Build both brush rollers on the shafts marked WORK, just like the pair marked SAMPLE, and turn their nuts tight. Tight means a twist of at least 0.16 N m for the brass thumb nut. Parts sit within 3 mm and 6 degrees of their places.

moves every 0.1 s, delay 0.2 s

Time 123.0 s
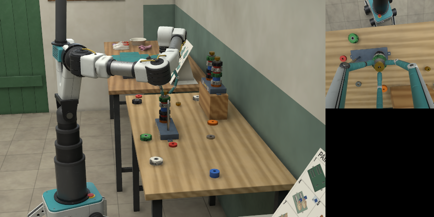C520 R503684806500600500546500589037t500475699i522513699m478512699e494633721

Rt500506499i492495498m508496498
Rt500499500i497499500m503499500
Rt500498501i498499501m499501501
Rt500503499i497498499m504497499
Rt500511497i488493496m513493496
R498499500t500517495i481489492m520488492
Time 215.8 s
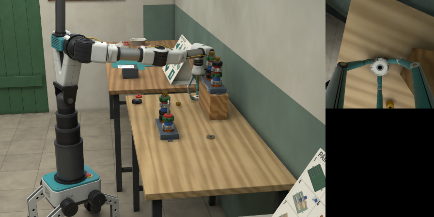C520 R553727915500600500497500400055t500467699i530517700m471517700e493647848

R485460494i474485492
R473451490500501500500t500518496m524486493
R462446487
R453444484500503501500
R449445482500504501500
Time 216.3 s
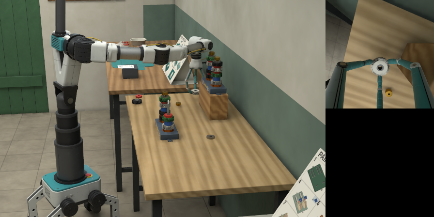C520 R547713912501600500496500400052t500469698i528517699m472517699e496642838

R447447481500505501500
R448450480500506501500
R451454478499506501500
R455458475499506501500
R460463472499505501500
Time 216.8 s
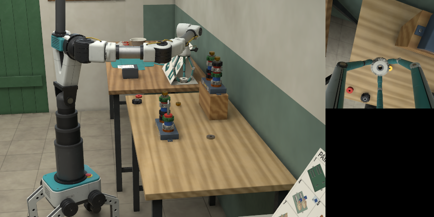C520 R528693905501600501490501401052t500469698i528517699m472517699e497635821

R465467468500505501500
R469471464499505501500e496485461
R472475460500505501500e494483457
R476479456499504501500
R479482451499504501500
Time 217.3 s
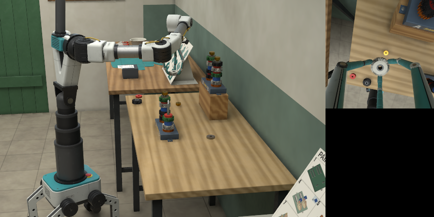C520 R514680891501600501482501402052t500469698i528517699m472517699e496630807

R484486447499505501500
R488489443500505501500
R491493438500506501500
R494496433500506501500
R496498429499506500500
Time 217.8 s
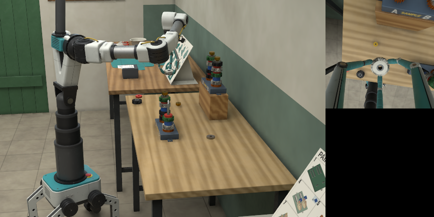C520 R509676871501600501477501403052t500469698i528517699m472517699e491628788

R497499426499506500500
R497499425499506500500
R497499425499507500500
R497499425499507501500
R498500425500507501500
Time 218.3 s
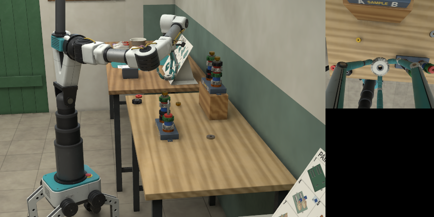C520 R508676843501600500468501405052t500469698i528517699m472517699e478630763

R498499424500506500500
R498499424500506500500
R497499424499506500500
R497499425499506500500
R498499425499506500500
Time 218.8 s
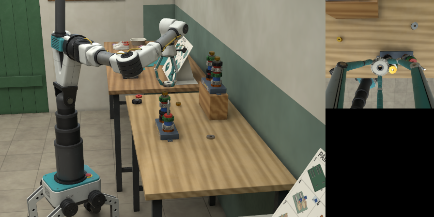C520 R508676813500600501460501408052t500469698i528517699m472517699e459632744

R498499426499505500500e452504472
R498499431499504500500e456502477
R498500439e460498481
R498500453e468493486
R498499468e478492491
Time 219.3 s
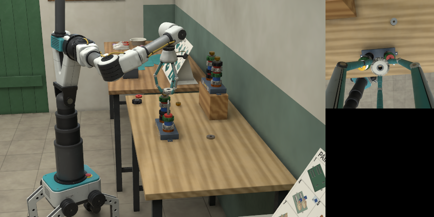C520 R507677785500600500454500411052t500469698i528517699m472517699e440632733

R498498482
hold
hold
Rt500517497m524485492
hold
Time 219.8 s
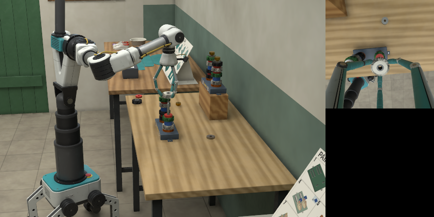C520 R507677776500600500454500411052t500469698i528517699m472517699e435630731

hold
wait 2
R499498502
hold
hold
R499499501
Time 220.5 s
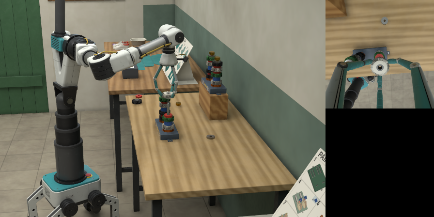C520 R507677776500600500454500411052t500468699i529517699m472516699e435630731

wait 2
R498503501
R498509501
R498515501
R498519501
R498522501
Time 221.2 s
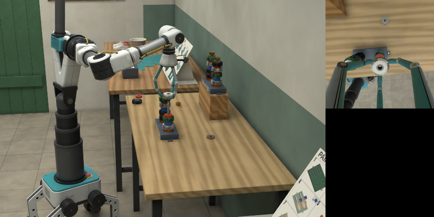C520 R507679777500600500454500411052t500468699i529517699m472516699e434630731

R498525501
R499529500
R498533500
R498532500
R498529501
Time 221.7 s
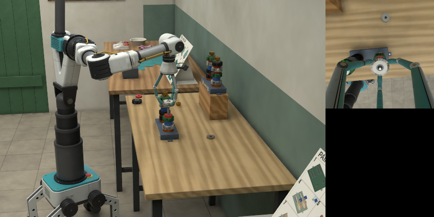C520 R507690777500600499454499411052t500468699i528517699m472516699e432629730

R499521501e496503498
R499514501
R499507500
hold
hold
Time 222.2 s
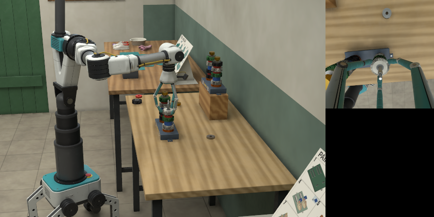C520 R507699777500600500454500411052t500468699i528517699m472516699e431630730

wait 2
Rt500509498i487493497m512493497
R499497501t500499500i500500501m500500501
Ri501500500m499500500
R499496501t500499500i501501500m499501500
R498491500t500498500i501501499m499501499
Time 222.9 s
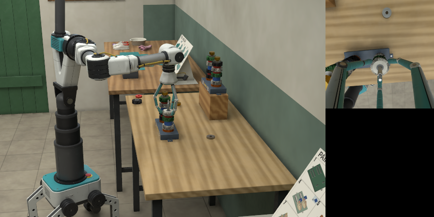C520 R507699777500600500454500411056t500467699i530518700m470517700e431630730

R498483500t500497500i502501500m498501500
R498469500t500494500i505502500m495503500
R498458501t500495500i504502500
R497454505
R495458512m499500500e511501504
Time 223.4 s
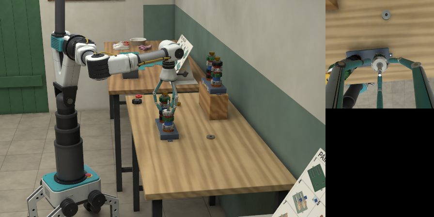C520 R507692777500600500454500411066t500461699i534520700m466520699e432629730

R491465525t500499500e515504505
R488472538500500500500
R483479553
R480485564
R478491571
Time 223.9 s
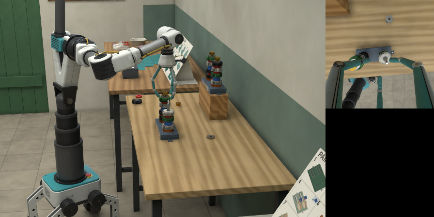C520 R504678787501600500454500411068t500459699i535520699m465520699e438630732

R477495573
R476499574
R476502574
R476506574
R477509574
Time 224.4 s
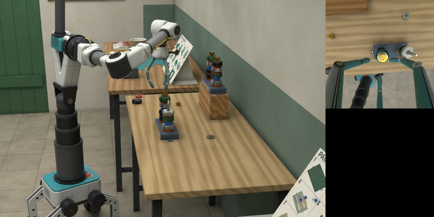C520 R496677815501600499454500411068t500459699i535520699m465520699e455631741

R477511573
R476514573e547506548
R476517572
R477519572
R477522571
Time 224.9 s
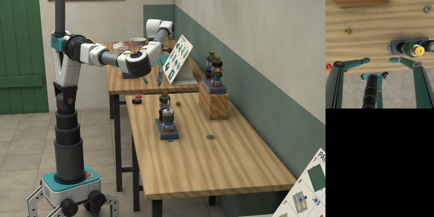C520 R488682843500600499454500411068t500459699i535520699m465520699e476634760

R477524570
R477525570
R477525570
R478525570e523512567
R478525570
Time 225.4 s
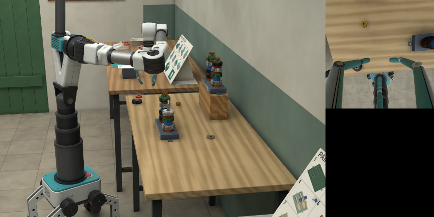C520 R480691871500600499454499411068t500459699i535520699m465520699e491639786

R478525570
R478526570
R477526569
R477527569
R478528568
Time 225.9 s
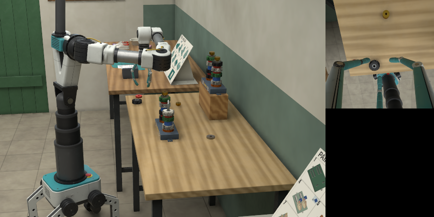C520 R472702898500600499454499411068t500459699i535520699m465520699e497644816

R479529565
R481529557
R485528546
R489523531
R493518518
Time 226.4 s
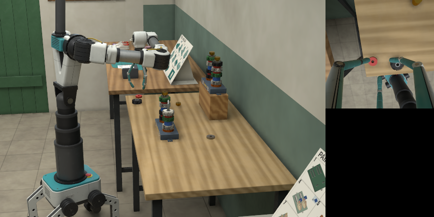C520 R465713922500600499454499411068t500459699i535520699m465520699e494650840

R496511508
hold
hold
hold
hold
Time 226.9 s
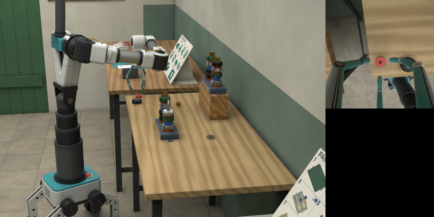C520 R463718927500600500454500411068t500459699i535520699m465520699e493652844

hold
hold
R499499500
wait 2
R499506499t500504500i496497500m504498500
R499514499
R499522499t500504500i496498500m504498500
R500526499t500504500i495498500m504497500
R500523499t500504500i496498500m504498500
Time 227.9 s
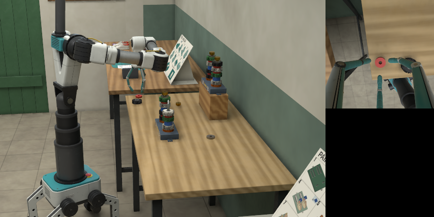C520 R464722927500600500454500411060t500463699i531518700m469518699e493654843

R499518499t500502500
Rt500508499i489494498m511494498
Rt500501500i497498499m502498499
Ri503501500m498501500
Rt500497501
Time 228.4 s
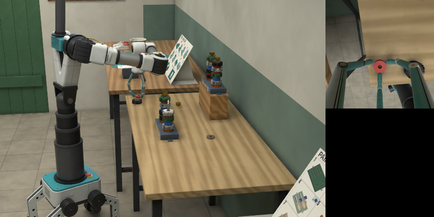C520 R464729926500600500454500411043t500470699i523513698m477513698e492657842

Rm497502501
hold
Rt500503500i498499500m502499500
R499500500t500508500i493496500m507496500
Rt500502500i498499500m502499500
Rt500508498i490495498m510494498
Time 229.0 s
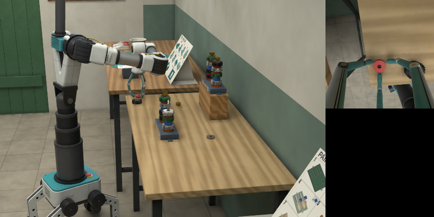C520 R464729926500600500454500411044t500472700i525514699m475514699e492657842

Rt500504500i497499500m503498500
Ri497499501m503498501
Rt500505499i494496499m507496499
R499494500t500512496i484490494m516490494
R499487499t500519493i477486490m524486490
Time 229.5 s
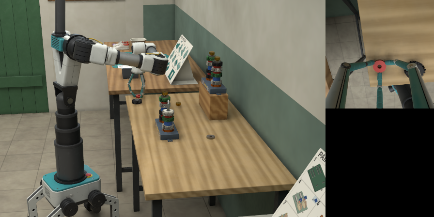C520 R464729926500600500454500411036t500476700i521512700m479512700e492657842

R501477494t500518494
R503469486i479487492m522487491
R507464473m522486491
R510462460i479486492
R514463448
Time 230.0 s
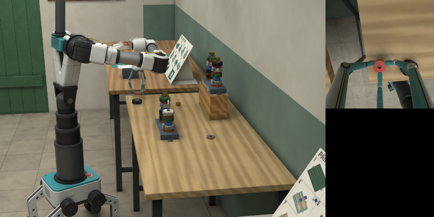C520 R465721923500600500454500411033t500477698i519512698m481512699e494653839

R516464441
R517466437e505480434
R517468436e501480431
R517469435
R517469435
